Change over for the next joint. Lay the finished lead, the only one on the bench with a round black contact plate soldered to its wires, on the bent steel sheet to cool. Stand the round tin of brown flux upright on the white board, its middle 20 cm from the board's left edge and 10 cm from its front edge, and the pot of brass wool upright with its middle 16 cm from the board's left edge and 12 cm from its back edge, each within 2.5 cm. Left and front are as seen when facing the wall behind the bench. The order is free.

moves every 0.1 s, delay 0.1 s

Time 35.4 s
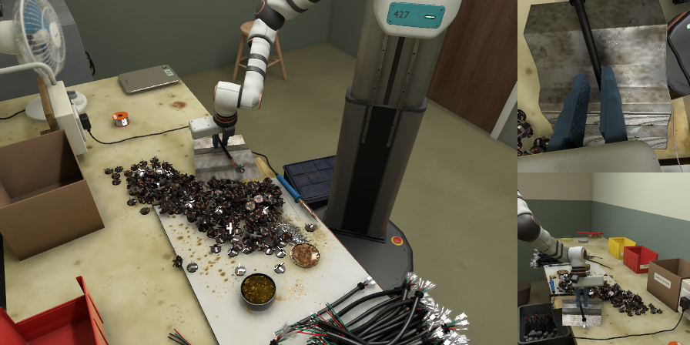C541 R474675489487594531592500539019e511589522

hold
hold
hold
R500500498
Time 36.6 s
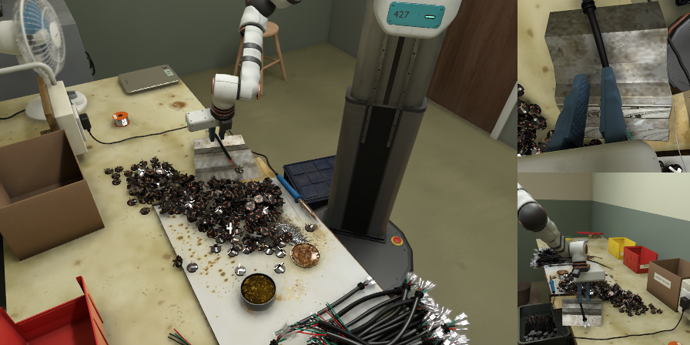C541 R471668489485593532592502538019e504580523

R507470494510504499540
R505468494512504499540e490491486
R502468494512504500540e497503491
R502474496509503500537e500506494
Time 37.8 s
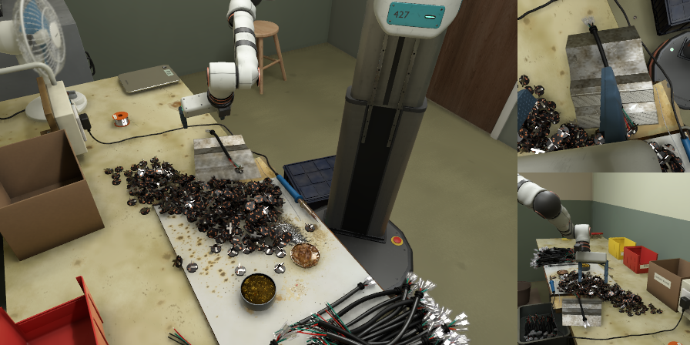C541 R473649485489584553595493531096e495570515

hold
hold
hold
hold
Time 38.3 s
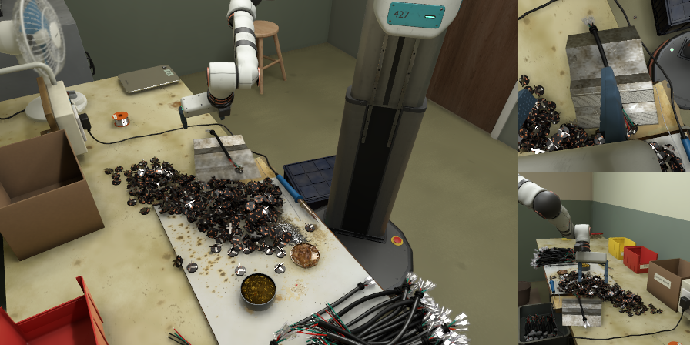C541 R473649485489584553595493531096e495571515

done
